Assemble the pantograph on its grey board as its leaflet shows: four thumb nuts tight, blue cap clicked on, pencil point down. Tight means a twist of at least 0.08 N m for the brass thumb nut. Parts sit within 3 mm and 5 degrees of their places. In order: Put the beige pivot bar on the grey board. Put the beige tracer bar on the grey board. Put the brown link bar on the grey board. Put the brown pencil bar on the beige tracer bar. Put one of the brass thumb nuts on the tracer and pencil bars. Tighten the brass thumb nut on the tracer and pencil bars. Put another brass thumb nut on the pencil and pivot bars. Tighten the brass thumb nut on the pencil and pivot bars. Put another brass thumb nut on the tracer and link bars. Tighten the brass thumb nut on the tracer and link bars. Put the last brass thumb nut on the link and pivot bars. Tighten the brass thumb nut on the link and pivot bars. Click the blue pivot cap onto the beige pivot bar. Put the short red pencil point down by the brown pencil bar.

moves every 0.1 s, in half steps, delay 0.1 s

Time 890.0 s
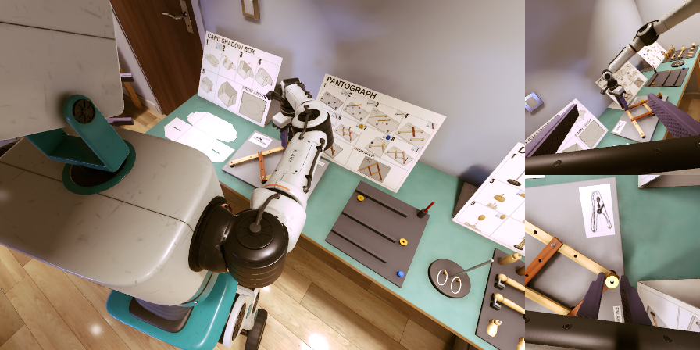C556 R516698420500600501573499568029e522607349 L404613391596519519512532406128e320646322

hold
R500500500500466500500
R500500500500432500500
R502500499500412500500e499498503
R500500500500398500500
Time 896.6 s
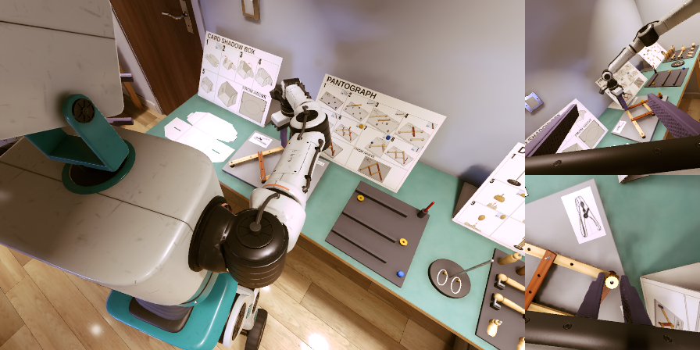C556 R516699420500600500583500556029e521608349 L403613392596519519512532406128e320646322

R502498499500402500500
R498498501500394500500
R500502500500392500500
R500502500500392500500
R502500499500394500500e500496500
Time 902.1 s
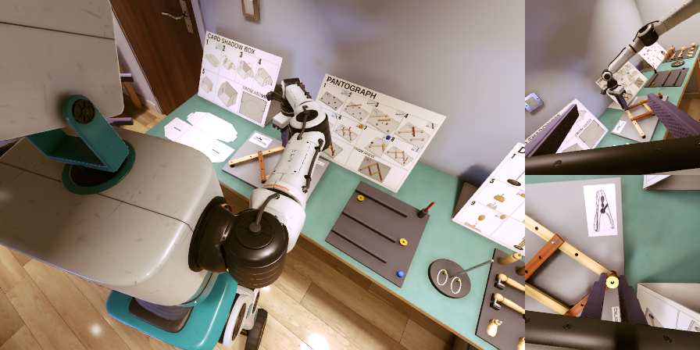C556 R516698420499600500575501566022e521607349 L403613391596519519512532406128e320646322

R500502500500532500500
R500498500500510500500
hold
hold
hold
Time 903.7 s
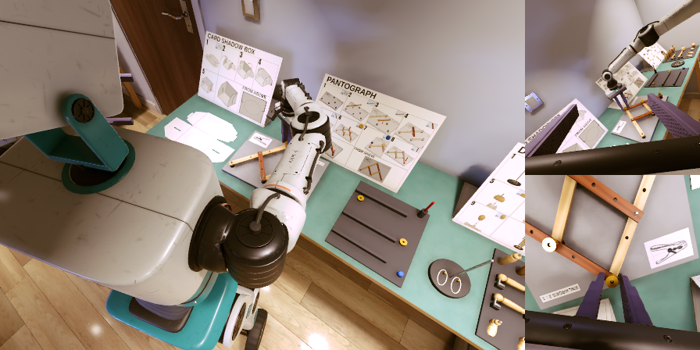C556 R516699420500600500442500581030e522608349 L403613392596519519512532406128e320646322

R500500500500392500500
R498500501500392500500
R500500500500392500500
R500500500500392500500
R500500500499392498500e497496499
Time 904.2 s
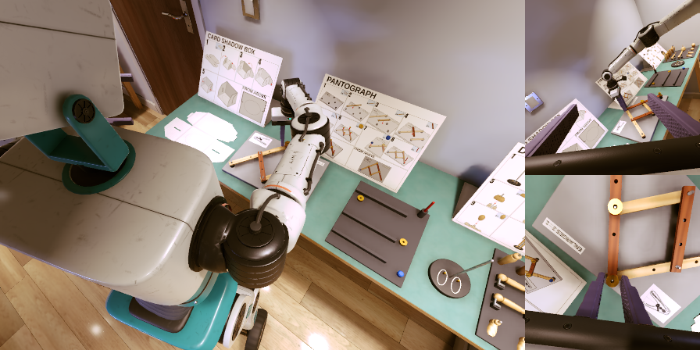C556 R516698420499600500400499490030e521609349 L403613392596519519512532406128e320646322

R500502500500392500500
R500500500500392500500
R500500500500392500500
R500500500500394500500e501496497
R500500500500394500500
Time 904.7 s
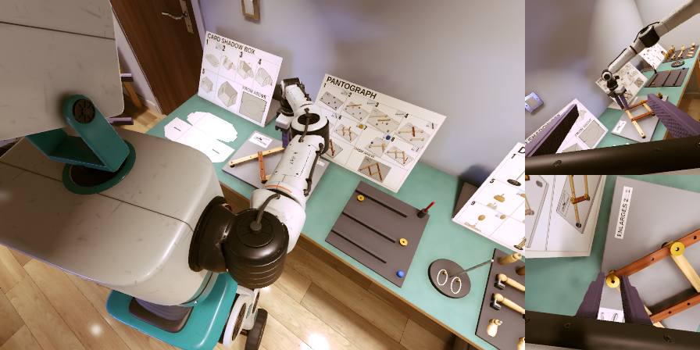C556 R516699420500600499468499405030e521609349 L404613392596519519512532406128e320646322

R500500500500392500500
R500502500500392500500
R502500499500392500500e502496499
R500500500500392500500
R501498502501392502500
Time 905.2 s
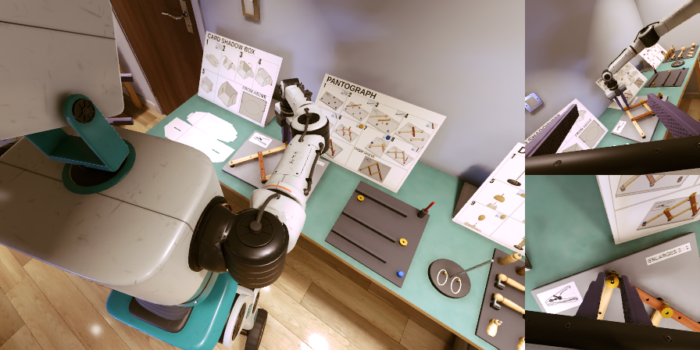C556 R516698420501600500566499424030e521609349 L403613392596519519512532406128e320646322

R500500500501396502500
R500500500502416499500
R500500500500440500500
R500500500500468500500
hold
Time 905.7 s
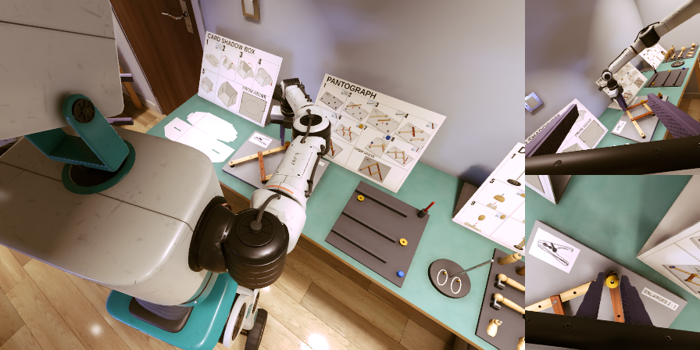C556 R516698420500600500598500482030e522610348 L403613391596519519512532406128e320646322

hold
R503500501500500500487
hold
hold
hold
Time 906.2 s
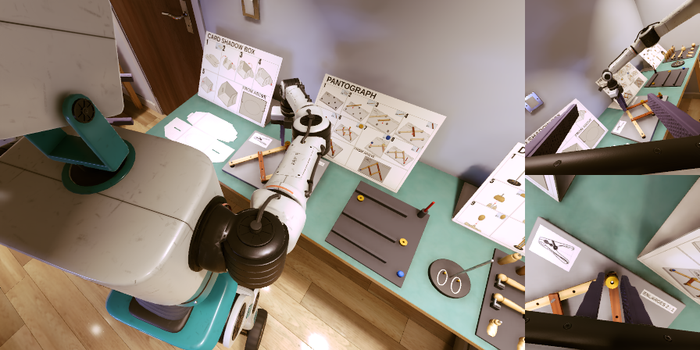C556 R516699420500600500599500484030e522610348 L403613392596519519512532406128e320646322

hold
hold
R500500500500508500500
R500500500500546500492e499492503
R500500500500588500500
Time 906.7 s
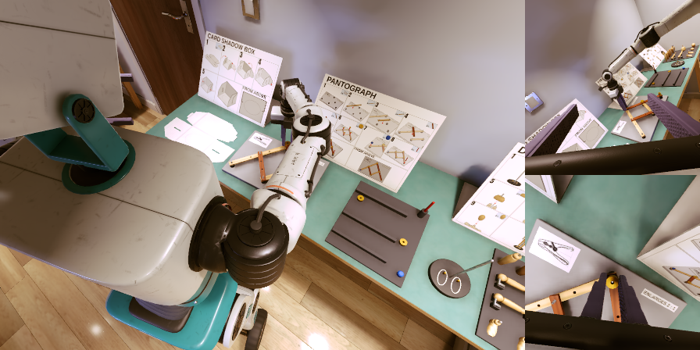C556 R516699420500600500597500476022e522610348 L403613392596519519512532406128e320646322

R500500500500606500500
R500500500500608500500
R500500500500608500500
R500500500500608500500e499494503
R498500501500608500500
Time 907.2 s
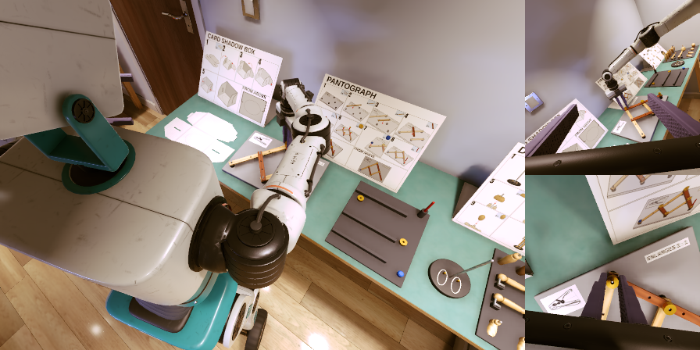C556 R516699420500600500532500405021e522610348 L403613391596519519512532406128e320646322

R498500501500608500500
R498500501500608500500
R498500501500606500500e496496501
R499500503500606500500
R499500503502608499500
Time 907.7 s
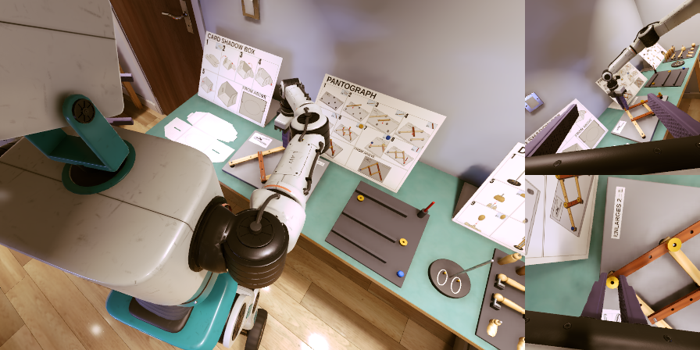C556 R516699420500600499435500424021e521609349 L403613391596519519512532406128e320646322

R499500503502608499500
R501500502503608501500e504496501
R501500502501608502500
R501500502500608500500
R501502502502608499500
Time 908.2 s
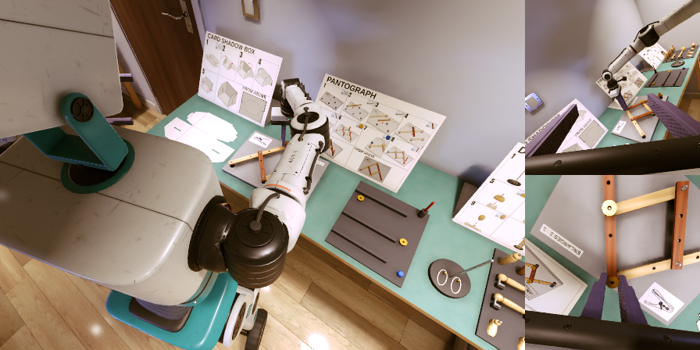C556 R516699420500600499402500518021e521609349 L403613391596519519512532406128e321646322

R501502502502608499500e506494500
R501502502500608500500
R501500502500608500500
R501502502502608499500
R503502501503606501500e504494501
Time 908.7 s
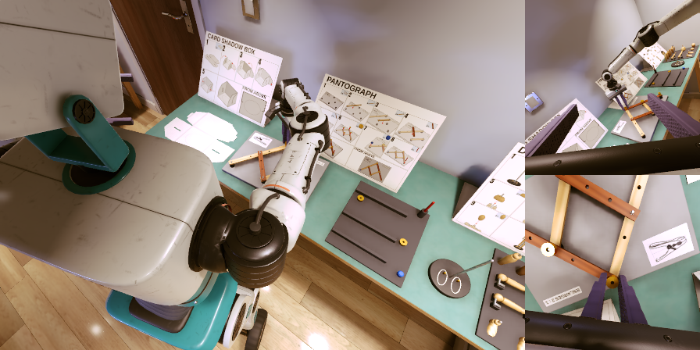C556 R516699420500600500466500594022e521608349 L403613392596519519512532406128e320646322

R500500500501588502490
R501500502500562500490
R498500501500534500500
hold
R501500502
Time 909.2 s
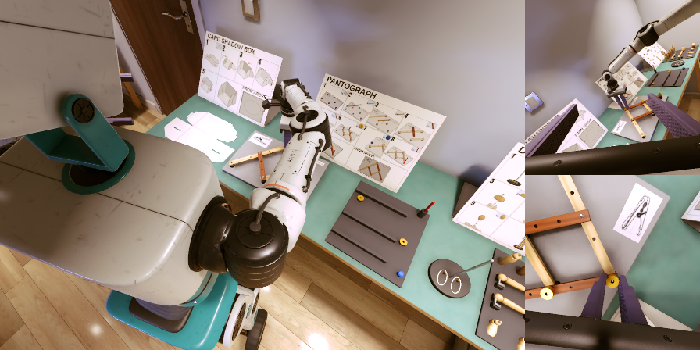C556 R516699420500600500524500597022e521607349 L404613391596519519512532406128e320646322

hold
hold
hold
R501500502500502500510
R501500502500502500509
hold
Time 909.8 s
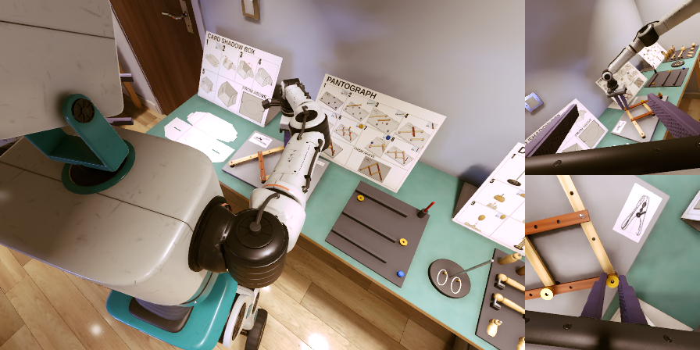C556 R516699420500600500524500597022e521608349 L403613391596519519512532406128e320646322

hold
hold
hold
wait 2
R499482498
R499466498
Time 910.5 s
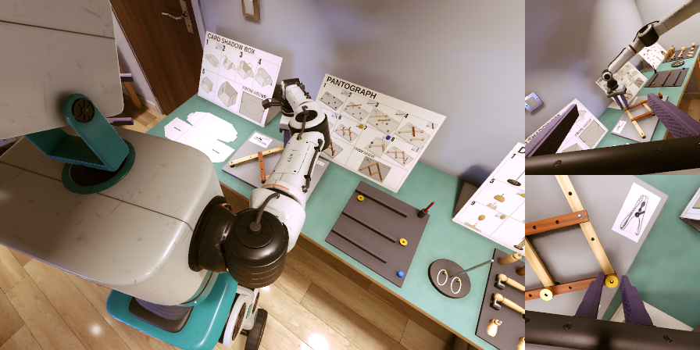C556 R516697420500600500525500597031e522607349 L403613392596519519512532406128e320646322

R504468494500496500500
R512482486500490500500
R523494474500478500500
R535498459500466500500
R549500442500454500500e573482458
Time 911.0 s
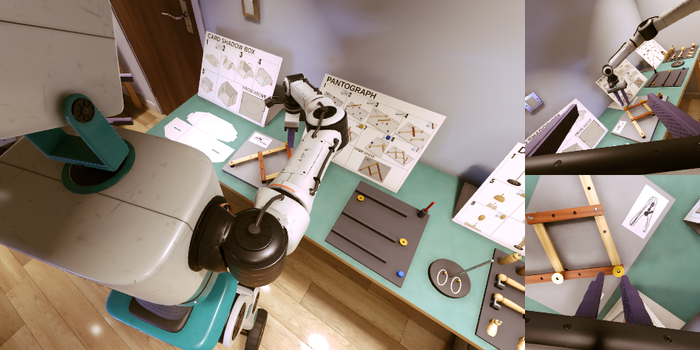C556 R521693414500600500509500600031e533602344 L403613392596519519512532406128e320646322

R560502431498444501500e575478447
R564502425498440501500
R566502424498440501500
R566502424498440501500
R566502424498438501500
